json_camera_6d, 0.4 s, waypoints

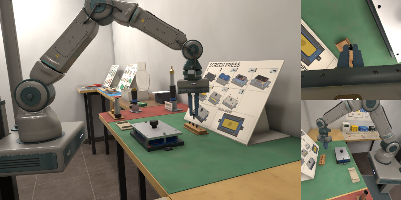R 159 44 890, 6 99 15, -99 4 13, 7. Base. Camera 283, -6 -99 -16
{"arm": {"position": [0.159, 0.044, 0.890], "rotation": [-0.118, 0.161, -0.980, -0.991, 0.037, 0.125], "gripper": 0.007}, "base": [0.000, 0.000, 0.000]}

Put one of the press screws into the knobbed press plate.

{"arm": {"position": [0.128, 0.048, 0.863], "rotation": [0.398, 0.119, -0.909, -0.915, 0.115, -0.386], "gripper": 0.000}, "base": [0.000, 0.000, 0.000]}
